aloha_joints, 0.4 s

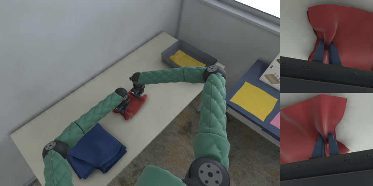R joints 87 56 -114 90 87 -63 21, 795 -445 23, 1 1 -100, 26 -96 0, 13. L joints 69 -2 -91 71 70 -83 90, 749 -283 22, 0 0 -100, 27 -96 0, 13. Torso joints 730. Base. Camera 95 22 1219, 48 -33 -81, -57 -82 -1
[1.211, -0.030, -1.588, 1.248, 1.223, -1.448, 1.573, 0.11, 1.516, 0.974, -1.992, 1.579, 1.524, -1.091, 0.358, 0.12, 0.730, 0.000, 0.000, 0.000]

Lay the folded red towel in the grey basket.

[1.225, -0.024, -1.575, 1.268, 1.231, -1.464, 1.581, 0.06, 1.535, 0.985, -1.986, 1.598, 1.529, -1.114, 0.359, 0.06, 0.724, 0.000, 0.000, 0.000]
